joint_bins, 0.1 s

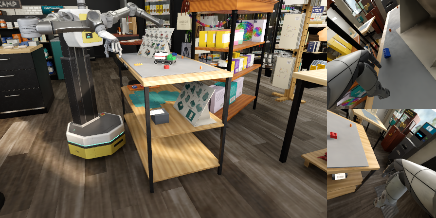R joints 42 77 -42 127 53 -72 61, 608 -342 990, 0 0 -100, 100 0 0, 49, tips 11 6 134, 16 96 135, 7 47 80, -11 43 71. L joints 60 109 -93 84 150 -36 -58, 445 731 922, 0 -1 -100, -97 26 0, 49, tips 11 -6 134, 16 -96 136, 7 -47 80, -11 -43 71. Torso joints 699. Base. Camera 1454 -1360 1167, -42 82 -38, 89 45 -2

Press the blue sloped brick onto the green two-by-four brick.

128 128 128 128 128 128 128 120 128 128 128 128 128 128 128 128 128 128 128 128 128 128 128 128 128 128 128 121 128 128 128 128 128 128 128 128 128 128 128 128 128 119 136 118
